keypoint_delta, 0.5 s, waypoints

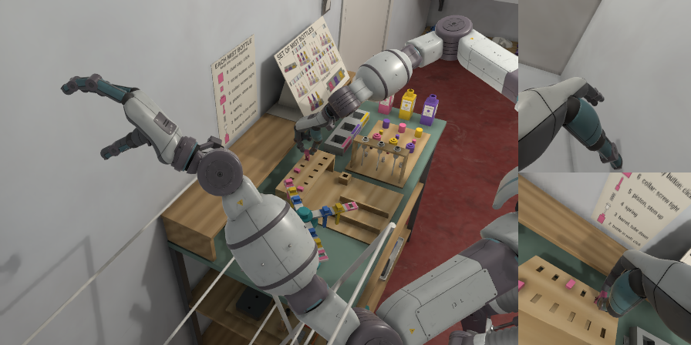R 139 1020 1302, 0 100 0, -86 0 52, 5, tips 21 39 153, 24 75 155, 9 54 80. L -319 457 686, -97 18 16, 17 98 -10, 119, tips 21 14 152, 30 -130 154, 6 -130 154. Camera 1158, -2 65 76, 100 4 0

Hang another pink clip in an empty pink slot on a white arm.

R499432482497501505505501499t502510497i501492498m500502498 L500500499i500500500m500500500
